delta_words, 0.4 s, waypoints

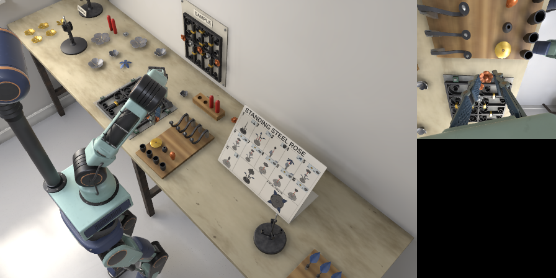R -247 1356 1152, -13 99 6, -48 -1 -88, 34. Base. Camera 1468, 0 80 60, 100 0 0

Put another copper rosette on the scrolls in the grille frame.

R left 99 down 19 away 131 cw 1 close 10 B500500500
